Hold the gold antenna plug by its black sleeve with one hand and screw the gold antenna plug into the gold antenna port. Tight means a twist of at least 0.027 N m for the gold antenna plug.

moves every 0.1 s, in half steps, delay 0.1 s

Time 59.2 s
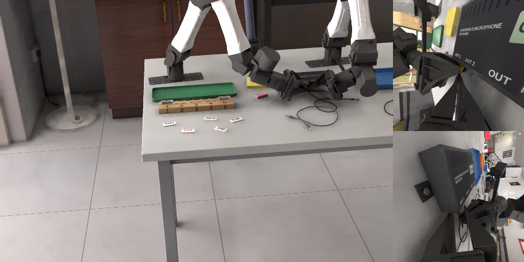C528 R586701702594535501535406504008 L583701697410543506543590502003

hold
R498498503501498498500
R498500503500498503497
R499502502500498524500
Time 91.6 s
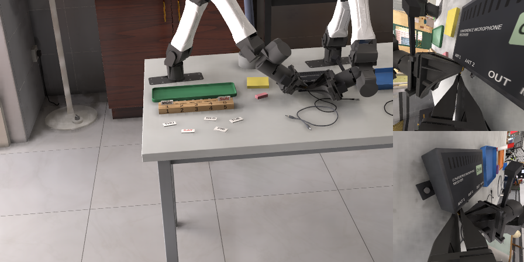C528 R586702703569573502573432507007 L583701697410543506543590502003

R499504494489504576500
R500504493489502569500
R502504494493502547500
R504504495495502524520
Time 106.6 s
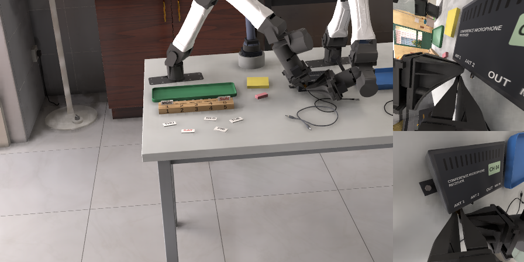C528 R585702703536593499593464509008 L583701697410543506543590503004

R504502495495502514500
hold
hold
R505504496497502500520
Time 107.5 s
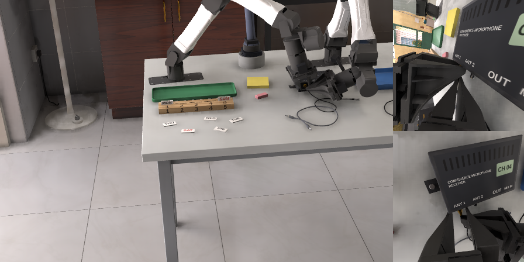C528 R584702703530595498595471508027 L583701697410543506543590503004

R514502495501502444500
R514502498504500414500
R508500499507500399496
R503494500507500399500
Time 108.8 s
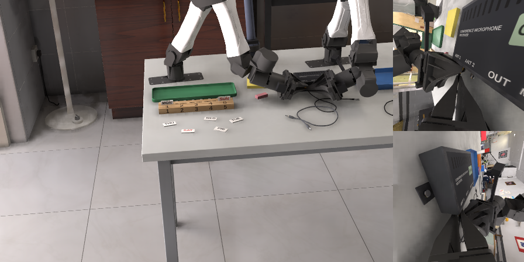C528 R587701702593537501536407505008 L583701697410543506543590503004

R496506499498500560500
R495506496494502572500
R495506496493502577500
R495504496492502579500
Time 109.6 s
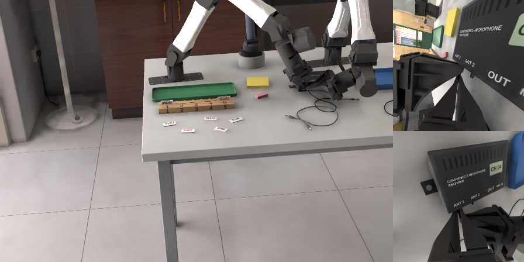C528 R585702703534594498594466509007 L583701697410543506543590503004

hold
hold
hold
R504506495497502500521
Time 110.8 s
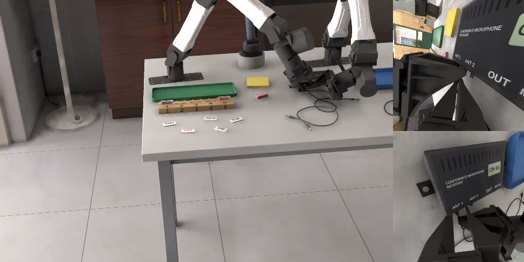C528 R587703702561579499579439507028 L583701697410543506543590503004

R496496499507500401500
R492492501506500413500
R489490505504498444500
R491494506503498472482
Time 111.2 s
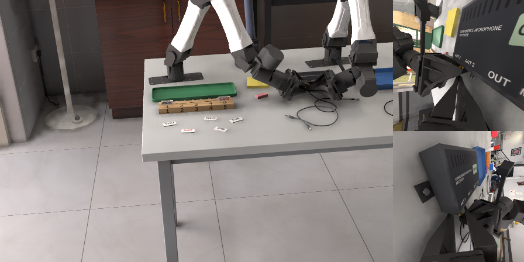C528 R587702702592538501538408504024 L583701697410543506543590503004

hold
R495504504501498498500
hold
R498504503500498507497
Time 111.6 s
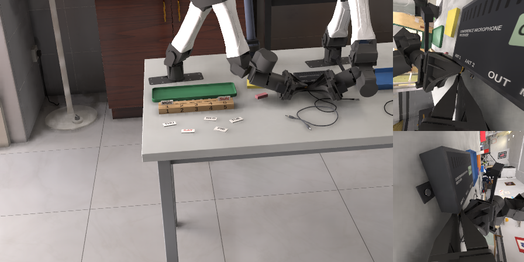C528 R586701702594535501535406504008 L583701697410543506543590503004

R499504502499498529500
R497506498497500555500
R495508496495502571500
R494508498492502576504
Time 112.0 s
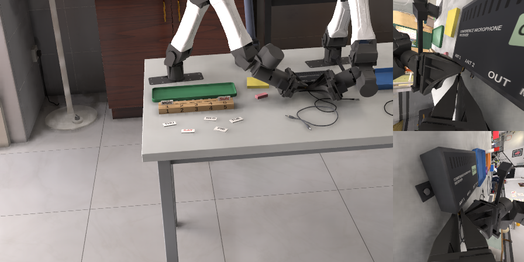C528 R586702703583556502556417505008 L583701697410543506543590503004

R495506496491504577500
R495504496489504579500
R496504495489504579500
R499504494491502570500
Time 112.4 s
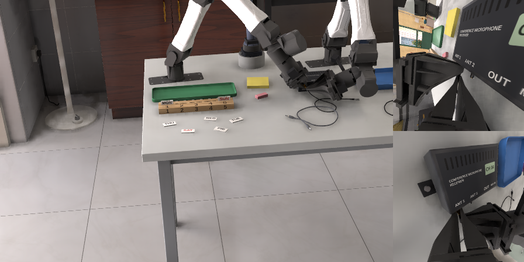C528 R585702703544590499590456508007 L583701697410543506543590503004

R499504494491502546500
hold
hold
R505506496499502502520
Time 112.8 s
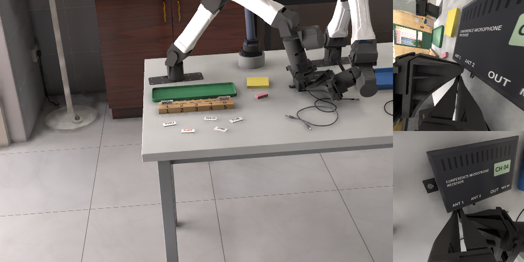C528 R585702703532595497595469509007 L583701697410543506543590503004

hold
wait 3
R502496494497502498500 L501502506503500500500
R498486496498502493500 L500502503500500500514
R488470499498502489500
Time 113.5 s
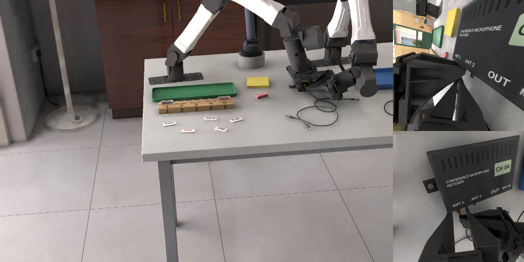C528 R585702702531595497595469508027 L583701697410543506543590502004

R478456499499502484500 L500500503
R468450496500502480500
R456448493501502478500
R446452493502500477500
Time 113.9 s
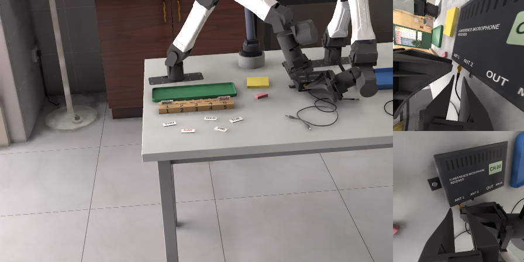C528 R581695702540592497592460507027 L583702697410543506544590502018

R441458492504500478500
R440464494503500480500 L506492502
R441470492503500480500 L519486501
R447476491501500481500 L530476500499500494500
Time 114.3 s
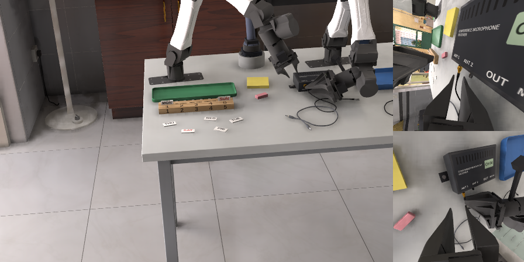C528 R570687700552585498585448506027 L584701698410543506543590503018

R454482491502500484500 L542466496499500484500
R469488495501500488500 L548458495497500473500
L549452494496500465500
L548450495497500460500
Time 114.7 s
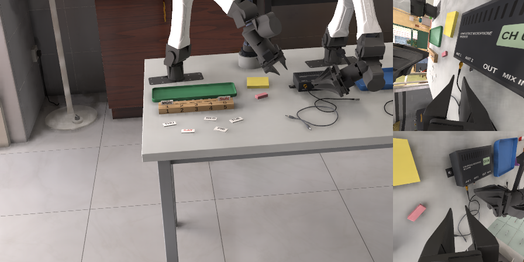C528 R564685699558581498581442505027 L591695697416554506555584502018

L545450496496500458500
L537454497497500460500
L532458496498498466500
L524470498498498476500
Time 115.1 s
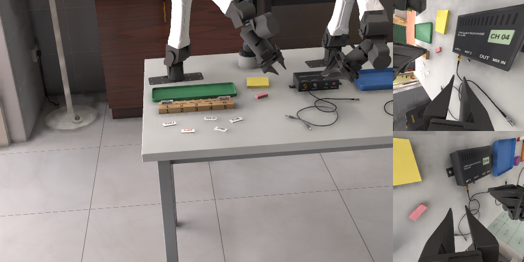C528 R564685699558581498581442505027 L597688696429571505571571501018

hold
hold
hold
hold
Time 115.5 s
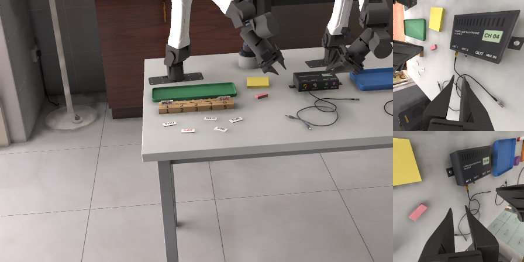C528 R564685699558581498581442505027 L600686696435576504576565501018

hold
hold
hold
hold
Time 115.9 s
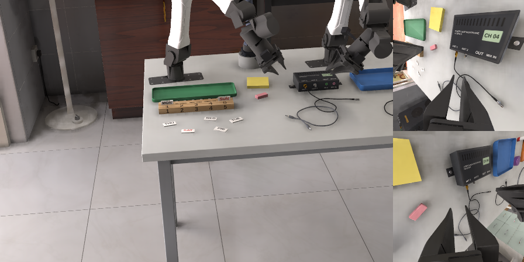C528 R564685699558581498581442505027 L600686696435576504576565501018

hold
hold
hold
hold
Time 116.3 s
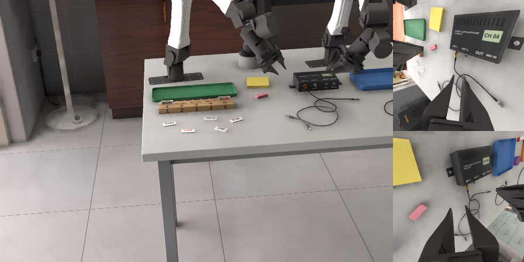C528 R564685699558581498581442505027 L600686696435576504576565501018

done
